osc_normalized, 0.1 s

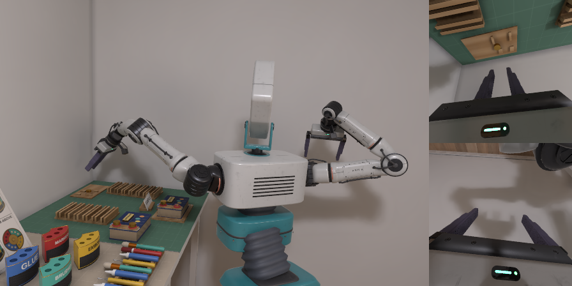R 152 -391 287, 46 -32 -82, 58 81 1, 128. L 658 581 136, 35 52 -78, -83 56 0, 36. Base. Camera -952 613 561, 91 -38 -17, -38 -92 6

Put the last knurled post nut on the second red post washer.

[0.000, 0.000, 0.000, 0.000, 0.000, 0.000, -1.00, 0.015, 0.018, -0.004, 0.007, -0.003, 0.039, 0.44, 0.000, 0.000, 0.000]
